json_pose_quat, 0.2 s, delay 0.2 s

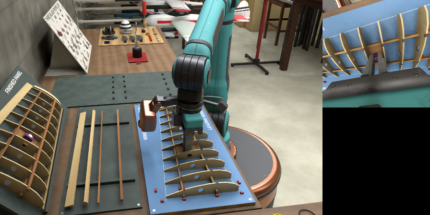R 332 494 27, 0 0 -100, 4 100 0, 11. Camera 536 1162 538, -16 -86 -49, -98 19 0
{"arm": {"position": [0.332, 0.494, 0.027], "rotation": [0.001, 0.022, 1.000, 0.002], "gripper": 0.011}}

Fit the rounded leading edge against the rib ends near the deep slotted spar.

{"arm": {"position": [0.331, 0.494, 0.027], "gripper": 0.026}}
